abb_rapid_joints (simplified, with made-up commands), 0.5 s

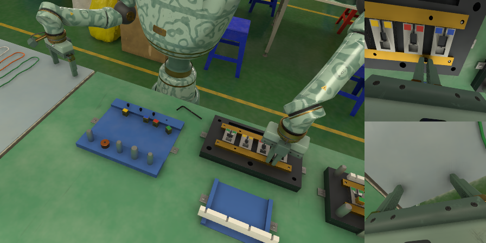R joints 5 -1 14 102 130 131 118, 359 -310 14, 0 0 -100, 0 -100 0, 110. L joints 2 92 -47 100 95 -49 -145, 253 541 54, 0 0 -100, -16 99 0, 8. Torso joints 431. Base. Camera 794 529 644, -59 -35 -73, -60 80 11
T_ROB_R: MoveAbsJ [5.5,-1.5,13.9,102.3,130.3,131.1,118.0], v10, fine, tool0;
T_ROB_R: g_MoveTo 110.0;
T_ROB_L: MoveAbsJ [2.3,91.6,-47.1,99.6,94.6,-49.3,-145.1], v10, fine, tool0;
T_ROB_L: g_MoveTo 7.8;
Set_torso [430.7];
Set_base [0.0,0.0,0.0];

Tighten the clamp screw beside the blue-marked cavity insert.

T_ROB_L: MoveAbsJ [2.3,91.6,-47.1,99.5,94.7,-49.3,-151.2], v10, fine, tool0;
T_ROB_L: g_MoveTo 0.0;
Set_base [0.1,-0.2,0.0];
